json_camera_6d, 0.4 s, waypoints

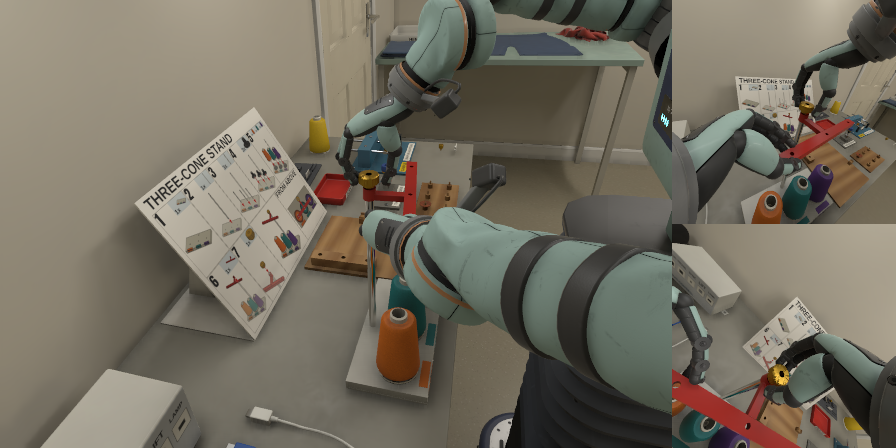R 47 -64 600, 7 83 55, -96 -9 26, 29, tips 13 18 104, 20 61 105, 4 60 106. L 84 7 540, 40 5 91, 89 20 -40, 13, tips 13 -24 105, 20 -50 106, 6 -49 106. Base. Camera 587, -7 -83 -55
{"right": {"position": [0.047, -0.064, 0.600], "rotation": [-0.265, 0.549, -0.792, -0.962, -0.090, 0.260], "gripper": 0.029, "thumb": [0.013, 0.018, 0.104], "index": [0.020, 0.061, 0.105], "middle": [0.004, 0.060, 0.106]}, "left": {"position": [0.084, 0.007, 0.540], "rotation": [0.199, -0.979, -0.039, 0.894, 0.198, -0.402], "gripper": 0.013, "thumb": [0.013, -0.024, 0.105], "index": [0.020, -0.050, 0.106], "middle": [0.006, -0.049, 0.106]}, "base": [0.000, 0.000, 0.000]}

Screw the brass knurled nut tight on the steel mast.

{"right": {"position": [0.046, -0.064, 0.600], "rotation": [0.499, 0.449, -0.741, -0.863, 0.329, -0.383], "gripper": 0.030, "thumb": [0.012, 0.018, 0.104], "index": [0.020, 0.060, 0.105], "middle": [0.004, 0.061, 0.106]}, "left": {"position": [0.084, 0.007, 0.540], "rotation": [0.197, -0.980, -0.038, 0.897, 0.196, -0.395], "gripper": 0.000, "thumb": [0.014, -0.030, 0.103], "index": [0.019, -0.045, 0.104], "middle": [0.005, -0.047, 0.104]}, "base": [0.000, 0.000, 0.000]}
